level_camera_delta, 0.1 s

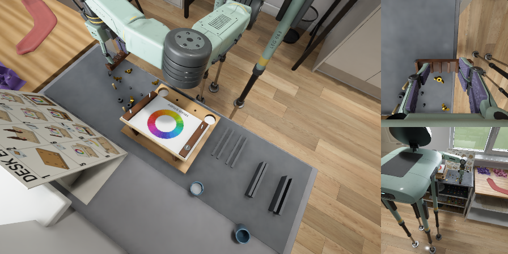R -263 531 521, 1 100 3, 55 -3 84, 59. Base. Camera 1375, 4 92 38, 100 -5 0

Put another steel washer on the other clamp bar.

R500500500500500500491 B493497500
